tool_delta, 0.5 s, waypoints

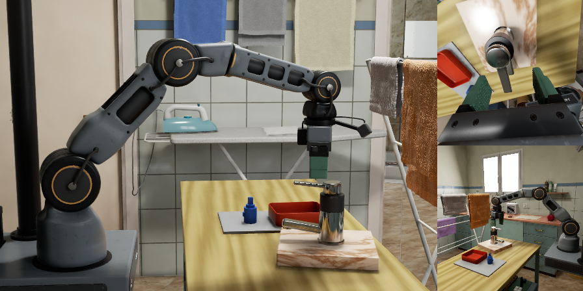R 225 289 1414, 0 100 0, -14 0 -99, 72. Base. Camera 493, 0 16 99, 100 0 0

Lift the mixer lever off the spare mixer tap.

R532485524500500500484 B500500500
